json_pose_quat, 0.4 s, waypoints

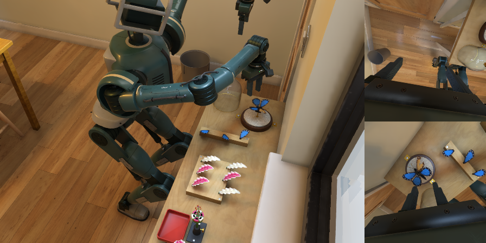R 487 82 165, 8 -5 -100, -54 -84 0, 38. L 357 421 248, 0 0 -100, 0 -100 0, 110. Base. Camera 570 -1022 1084, -23 66 -72, 94 34 0
{"right": {"position": [0.487, 0.082, 0.165], "rotation": [0.011, 0.959, -0.281, 0.047], "gripper": 0.038}, "left": {"position": [0.357, 0.421, 0.248], "rotation": [0.000, 1.000, 0.000, 0.000], "gripper": 0.110}, "base": [0.000, 0.000, 0.000]}

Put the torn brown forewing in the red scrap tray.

{"right": {"position": [0.532, 0.059, 0.141], "rotation": [0.003, 0.925, -0.381, 0.010]}}
